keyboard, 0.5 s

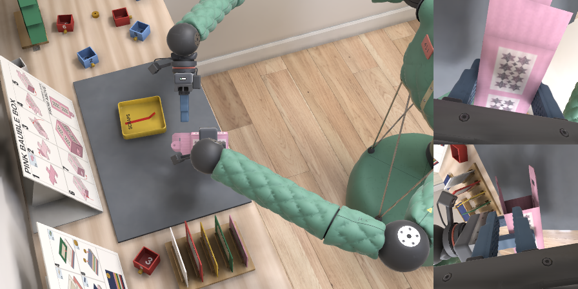R -107 1368 1084, 0 71 -71, 0 71 71, 19. L -42 1438 1046, -1 71 70, -1 -70 71, 56. Base. Camera 1534, -1 81 59, 100 1 0

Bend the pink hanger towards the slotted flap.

R> a31 f10 s16 L> x8
